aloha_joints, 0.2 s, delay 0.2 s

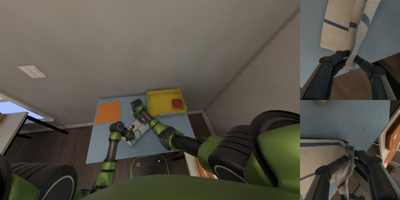R joints -31 20 64 8 -84 158, 444 -7 900, -45 -41 -79, -43 -68 59, 4, tips 0 -11 145, 12 10 148, -12 9 148. L joints -9 -17 108 38 -102 71, 323 115 900, 5 -1 -100, -53 -85 -2, 3, tips 0 14 146, 12 -6 147, -12 -6 148. Torso joints 785. Base. Head -8 56. Camera 103 -9 1779, 55 -8 -83, -14 -99 0
[-0.163, -0.295, 1.881, 0.655, -1.788, 1.235, 0.02, 0.000, 0.014, 0.146, 0.012, -0.006, 0.147, -0.012, -0.006, 0.148, -0.535, 0.353, 1.126, 0.144, -1.475, 2.751, 0.03, 0.000, -0.011, 0.145, 0.012, 0.010, 0.148, -0.012, 0.009, 0.148, 0.785, 0.000, 0.000, 0.000, -0.138, 0.978]

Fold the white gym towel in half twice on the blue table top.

[-0.016, -0.247, 2.040, 0.632, -1.949, 1.167, 0.00, 0.000, -0.001, 0.140, 0.012, 0.005, 0.142, -0.012, 0.007, 0.142, -0.550, 0.492, 1.116, 0.152, -1.557, 2.778, 0.00, 0.000, 0.003, 0.139, 0.012, -0.004, 0.142, -0.012, -0.005, 0.142, 0.785, 0.000, 0.000, 0.000, -0.139, 0.978]
